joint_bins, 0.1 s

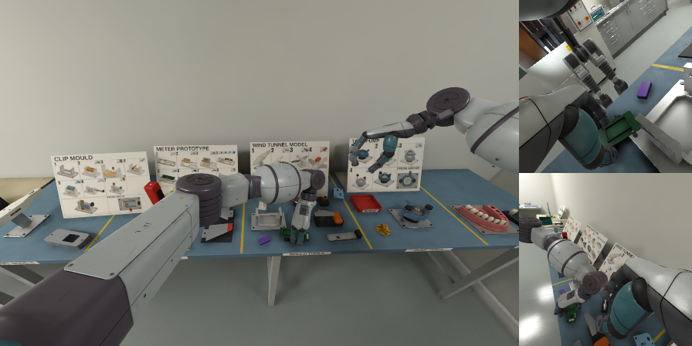R joints 90 74 -73 94 123 -71 -20, 615 -386 346, -29 30 -91, 72 69 0, 34, tips 21 31 153, 30 86 154, 6 86 154. L joints 82 -4 -97 60 105 -102 -131, 562 -177 21, -1 1 -100, 96 -29 -2, 42, tips 21 -24 154, 30 -86 155, 6 -86 155. Torso joints 554. Base. Camera 134 -3 687, 79 -3 -61, -4 -100 0

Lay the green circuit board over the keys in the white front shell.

128 128 128 128 128 128 128 73 128 128 128 128 128 128 128 128 128 131 130 131 134 130 125 132 58 128 128 128 128 128 128 128 128 128 128 128 128 128
